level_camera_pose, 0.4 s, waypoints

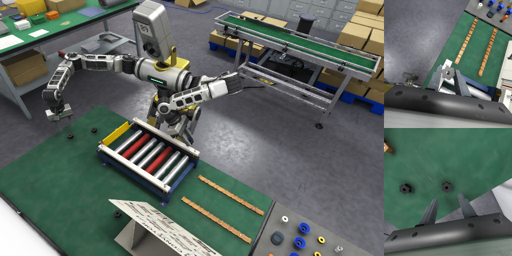R -626 922 892, 0 100 0, -83 0 -56, 48. L 28 811 721, 54 83 -18, -31 0 -95, 29. Base. Camera 997, 3 71 70, 100 -5 0
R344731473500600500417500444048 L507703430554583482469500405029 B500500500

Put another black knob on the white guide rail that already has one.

R346745470500600499418500443048 L514709428554583483469500405000
